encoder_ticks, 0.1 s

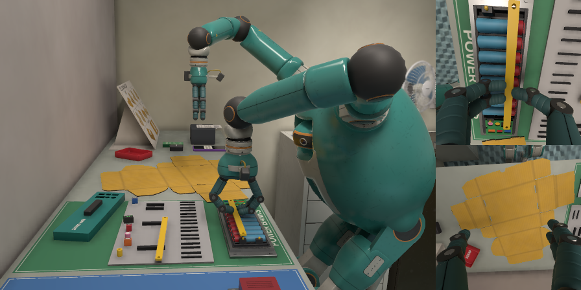R joints 154 64 -112 106 -55 77 151, 465 -130 211, 0 0 -100, 0 100 0, 126, tips 0 -75 146, 12 74 147, -12 74 147. L joints 115 97 -99 128 -87 70 54, 400 315 37, 0 0 -100, 100 0 0, 7, tips 0 13 130, 12 -11 131, -12 -11 131. Torso joints 390. Base. Camera 538 1155 386, -11 -97 -22, -99 10 3
3802,2773,770,3252,1419,2922,3762,126,0,-75,146,12,74,147,-12,74,147,3354,3154,924,3508,1064,2850,2659,7,0,13,130,12,-11,131,-12,-11,131,390,0,0,2048

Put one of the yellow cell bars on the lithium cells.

3802,2773,770,3252,1419,2922,3762,126,0,-75,146,12,74,147,-12,74,147,3350,3152,922,3505,1061,2845,2657,0,0,8,127,12,-7,128,-12,-7,128,390,0,0,2048
